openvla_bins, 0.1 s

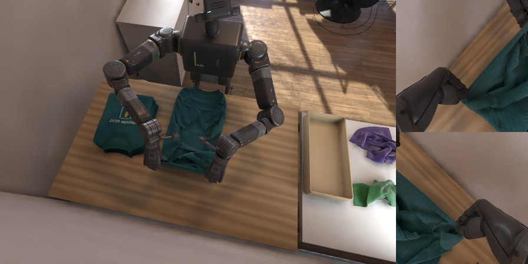R -182 152 975, 2 34 94, -7 94 -33, 0, tips 15 36 125, 21 50 126, 2 50 127, -13 47 122, -28 49 109. L 63 198 952, 5 33 94, 46 -84 28, 0, tips 15 -42 125, 22 -50 125, 3 -50 126, -13 -47 122, -28 -49 110. Base. Camera 1070, -1 -40 -92

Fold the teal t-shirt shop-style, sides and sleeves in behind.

128 131 135 128 128 128 0 128 128 128 128 128 128 128 128 128 128 128 128 128 128 128 128 131 135 128 128 128 0 128 128 128 128 128 128 128 128 128 128 128 128 128 128 128 128 128 128
